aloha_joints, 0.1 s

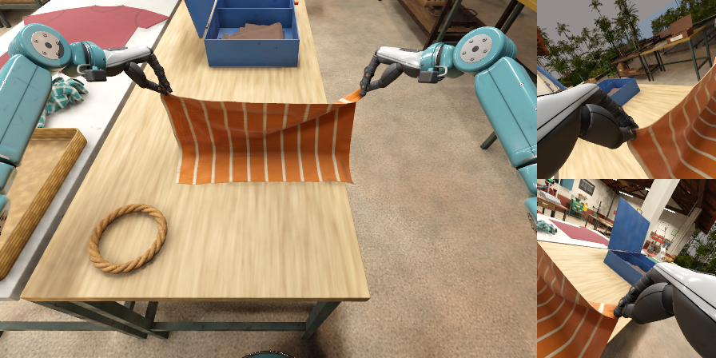R joints 61 31 -29 69 72 -59 -10, 672 -218 213, 15 40 -90, 88 37 31, 0, tips 11 50 122, 20 39 121, 3 51 127. L joints 61 31 -26 66 73 -61 -14, 674 238 214, 15 -40 -91, -88 37 -31, 0, tips 13 -43 123, 21 -48 125, 4 -46 125. Torso joints 315. Base. Head 0 52. Camera 141 0 563, 61 0 -79, 0 -100 0
[1.062, 0.545, -0.452, 1.157, 1.266, -1.062, -0.250, 0.00, 0.013, -0.043, 0.123, 0.021, -0.048, 0.125, 0.004, -0.046, 0.125, 1.060, 0.546, -0.509, 1.204, 1.252, -1.022, -0.174, 0.00, 0.011, 0.050, 0.122, 0.020, 0.039, 0.121, 0.003, 0.051, 0.127, 0.315, 0.000, 0.000, 0.000, 0.000, 0.909]

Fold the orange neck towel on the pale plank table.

[1.062, 0.546, -0.452, 1.158, 1.267, -1.062, -0.251, 0.00, 0.021, -0.080, 0.100, 0.018, -0.021, 0.109, 0.006, -0.032, 0.116, 1.060, 0.546, -0.509, 1.205, 1.252, -1.022, -0.173, 0.00, 0.021, 0.083, 0.101, 0.017, 0.021, 0.109, 0.005, 0.033, 0.116, 0.315, 0.000, 0.000, 0.000, 0.000, 0.909]
